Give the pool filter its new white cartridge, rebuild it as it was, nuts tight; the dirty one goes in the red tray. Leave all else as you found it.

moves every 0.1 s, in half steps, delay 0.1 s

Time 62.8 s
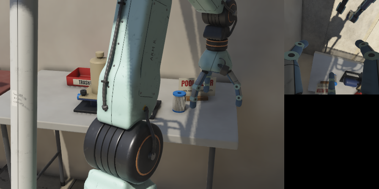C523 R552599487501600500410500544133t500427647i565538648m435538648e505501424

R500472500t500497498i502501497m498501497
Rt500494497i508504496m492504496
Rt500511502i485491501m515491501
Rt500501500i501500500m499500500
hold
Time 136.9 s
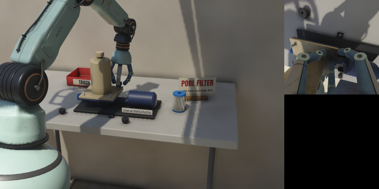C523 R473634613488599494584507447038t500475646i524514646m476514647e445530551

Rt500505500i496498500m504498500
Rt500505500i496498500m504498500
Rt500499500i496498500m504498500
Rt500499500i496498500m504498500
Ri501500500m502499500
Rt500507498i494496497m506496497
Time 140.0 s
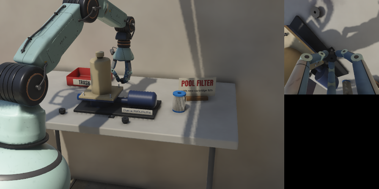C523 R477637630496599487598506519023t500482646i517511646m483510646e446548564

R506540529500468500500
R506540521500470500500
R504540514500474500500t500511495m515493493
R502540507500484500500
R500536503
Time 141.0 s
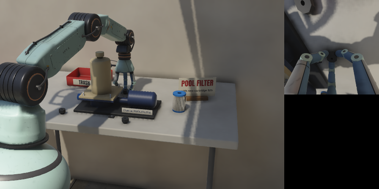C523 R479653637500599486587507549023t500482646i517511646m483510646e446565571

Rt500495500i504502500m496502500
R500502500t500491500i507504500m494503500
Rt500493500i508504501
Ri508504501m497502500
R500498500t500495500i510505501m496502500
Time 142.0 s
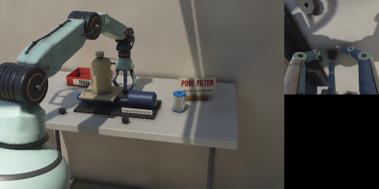C523 R479650637500599486587507548051t500468646i533519646m473516647e446562570

R489414482504510498500i496498500
R484408476504514498500
R480404472504514498500
R480406469503514500500
R479406466503514500500
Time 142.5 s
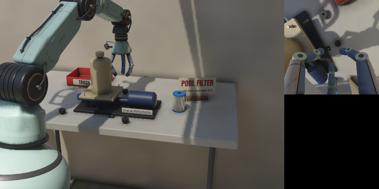C523 R475627632500600490591504540047t500468646i527516647m473516647e442542562

R476408463503514500500
R473410461504514498500
R472416457504512498500
R467420450503512500500
R462426443504514501500
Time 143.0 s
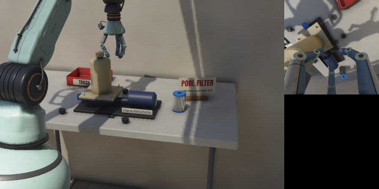C523 R469602622501600495596501528047t500468646i527516647m473516647e436522547

R458434436504514501500
R454444431503514500500
R459468438503514500500
R473504455503512500500
R486534477502510501500
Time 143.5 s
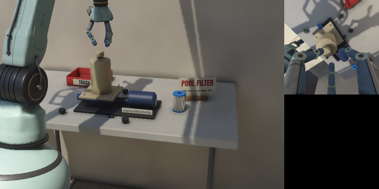C523 R457587605501600499599499516047t500468646i527516647m473516647e427506527

R494546492
R498542499t500504500i495497500m504497500
R500530500
R502516501t500504500i495497500m504498500
R500508500t500504500i495497500m505498500
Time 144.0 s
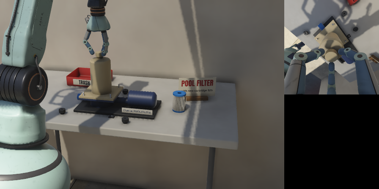C523 R455596602500600500599500511043t500470646i525514647m474515647e427505526

R500502500t500504500i495497500m505498500
Rt500504500i495497500m504497500
Rt500502501i499500500m500500499
Rt500507497i490494495m510494495
Rt500515493i479488488m521488489
Rt500517492i477487487m523487488
Rt500515494i480489489m520489490
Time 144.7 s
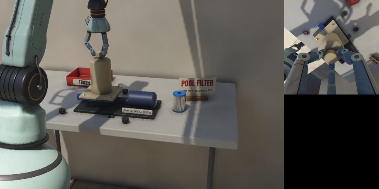C523 R455597602500600500599500511031t500476646i519511647m479512646e427506526

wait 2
R500490500
R500478500
R500460500t500515493i479489488m521488489
R500442500
R500422500t500518492i477487486m524487487
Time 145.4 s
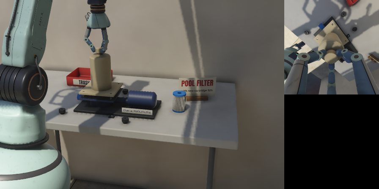C523 R455591602500600500599500511029t500477646i518510646m480512646e426505525

R500410500t500520490i474486483m526485484
R500406500t500521489i473485482m527484483
R500406500
R500406500
R497410500
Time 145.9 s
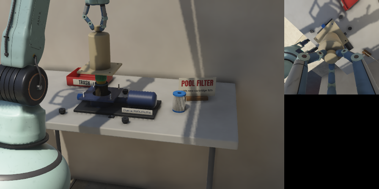C523 R455567602500600500599500511029t500477646i518510646m480512646e425503521

R480430504
R458452511
R430488516
R409518519
R401536519
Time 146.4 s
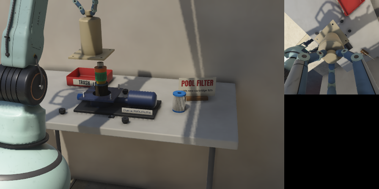C523 R444555605501600500599499511029t500477646i518510646m480512646e423503522

R402546521
R409554519
R415564518
R422572517
R429578515
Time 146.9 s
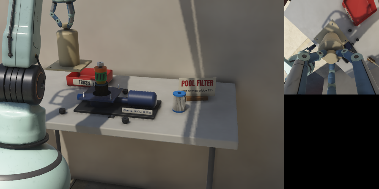C523 R422568610501600500599499511029t500477646i518510646m480512646e418503524

R434582511
R438586510
R443590511
R447590512
R457586510t500520490i472486482
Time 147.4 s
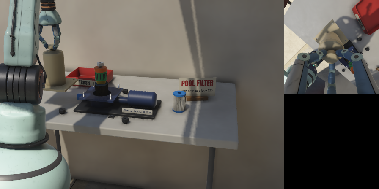C523 R402594614500600500599500511029t500477646i518510646m480512646e414507531

R471576506
R483562501
R496542499
R501524498
R501512498t500515493i479489488m521488489
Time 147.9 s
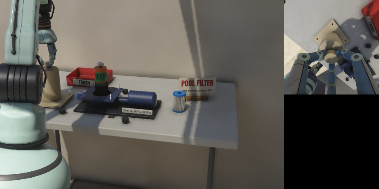C523 R397611615500600500599500511029t500477646i518511646m480512646e411511539

Rt500505498i492496497m508496497
Rt500499500i501501500m499500500
Rt500497500i502502500m497502500
Rt500496500i504503500m496502500
Rt500493500i508505500m494503500
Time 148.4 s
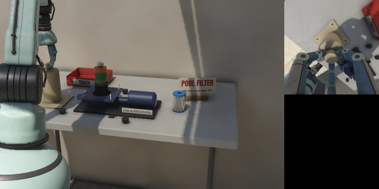C523 R397613615500600500599500511034t500474646i521512647m478513646e411511539

Rt500495500i507504500
Ri504502500m497502500
hold
R500498500t500494501i506503500m495503500
R500494500t500491501i508504500m493504500
R500486500
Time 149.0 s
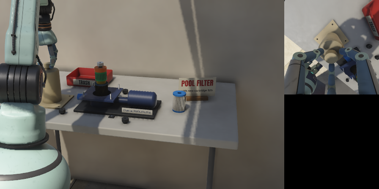C523 R397612615500600500599500511049t500468646i528516647m472516647e411511539

R500476500t500496500
R506468500i501501500
R528466495494494500500
R553468488490490502500
R574480482487488502500
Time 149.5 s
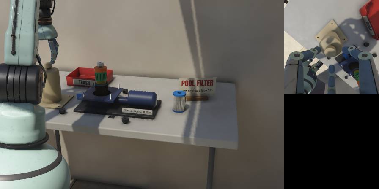C523 R399606614500600499599500513064t500460647i535520647m466520647e412510537

R587488480487486502500
R591494478487486502500
R591496478487486502500
R591498478487486502500
R592500477487486502500
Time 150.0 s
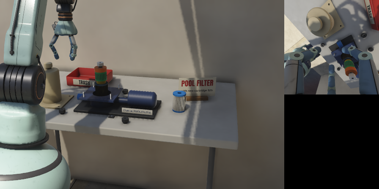C523 R422602608498599488597505525064t500460647i534520647m466520647e419510536

R594502478486486504500
R589504480486488504500
R570504484490490502500
R547502488494492500500
R524500494496496499500
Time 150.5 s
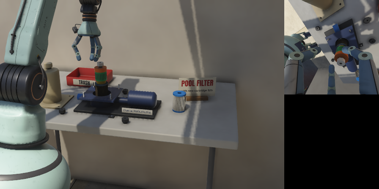C523 R445603602496597476593513535064t500460647i534520647m466520647e427513539

R507500498
hold
hold
hold
R497516500
R494530500
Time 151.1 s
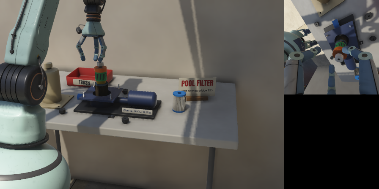C523 R448603602497597474592513537064t500460647i534520647m466520647e428514539

R495534503
R498526506
R509516514
R521504521
R523500525
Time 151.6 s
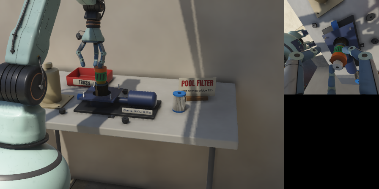C523 R448609603497597474592513537064t500460647i534520647m466520647e429516543

R516500527
R506500532m504503500
R496500531m507502499
R483500525m510501499
R474500517m511499499
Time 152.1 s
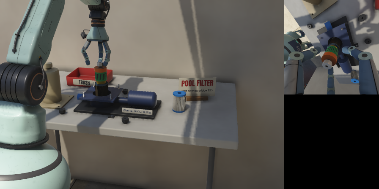C523 R451609610497597474592513536068t500460647i534520647m459522647e431521548

R469498505m510495499
R470498495m507495499
R475500483m503493499
R480500474m500490500
R492500467m494492501
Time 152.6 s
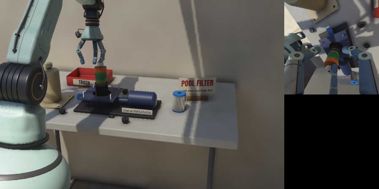C523 R445609611497597474592512537061t500460647i534520647m475525645e428520548

R503502466m488492502
R516504469m482494503
R527504476m479500504
R533504489m481508504
R533502505m485510503
